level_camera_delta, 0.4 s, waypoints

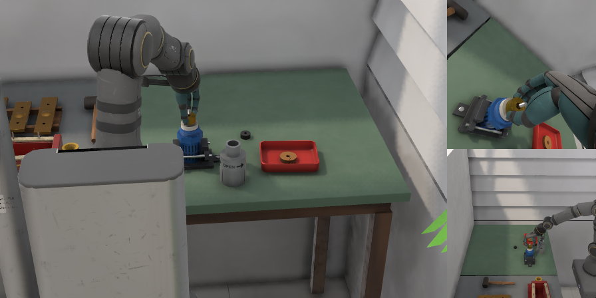R -82 815 1432, 0 100 0, 26 0 97, 21, tips 13 19 104, 20 52 105, 5 54 105. Base. Camera 935, 0 53 85, 100 1 0

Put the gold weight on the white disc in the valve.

R500503500500500500486t501518495i499491497m500490496 B500500500
